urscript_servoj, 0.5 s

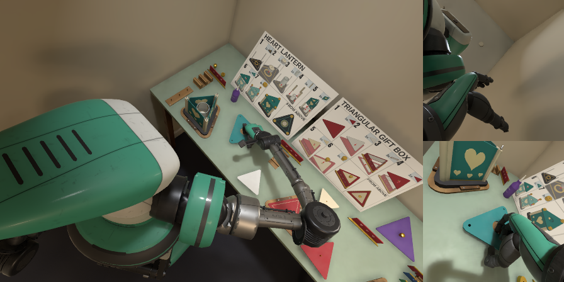R joints 114 90 -133 115 78 -30 5, 439 -337 8, -2 4 -100, 91 40 -1, 23, tips 16 20 106, 16 74 107, 7 44 74, -10 40 66, -22 39 59. L joints -54 14 1 133 20 86 -73, 223 304 240, 53 65 54, 3 62 -78, 96, tips 15 12 123, 21 -106 124, 4 -106 125, -13 -107 122, -28 -104 102. Torso joints 235. Base. Camera -22 -181 945, 40 0 -92, 23 -97 10
servoj([1.9960, 1.5656, -2.3186, 2.0068, 1.3532, -0.5183, 0.0916]) # right
rq_move(194) # right
set_thumb([0.016, 0.020, 0.106]) # right
set_index([0.016, 0.074, 0.107]) # right
set_middle([0.007, 0.044, 0.074]) # right
set_ring([-0.010, 0.040, 0.066]) # right
set_little([-0.022, 0.039, 0.059]) # right
servoj([-0.9469, 0.2404, 0.0243, 2.3262, 0.3506, 1.5089, -1.2776]) # left
rq_move(0) # left
set_thumb([0.015, 0.012, 0.123]) # left
set_index([0.021, -0.106, 0.124]) # left
set_middle([0.004, -0.106, 0.125]) # left
set_ring([-0.013, -0.107, 0.122]) # left
set_little([-0.028, -0.104, 0.102]) # left
set_torso([0.235])
set_base([0.000, 0.000, 0.0000])

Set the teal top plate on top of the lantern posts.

rq_move(208) # right
set_thumb([0.017, 0.025, 0.105]) # right
set_index([0.017, 0.066, 0.107]) # right
set_middle([0.007, 0.044, 0.073]) # right
set_ring([-0.010, 0.040, 0.065]) # right
set_little([-0.021, 0.039, 0.058]) # right
set_base([0.000, 0.000, -0.0002])
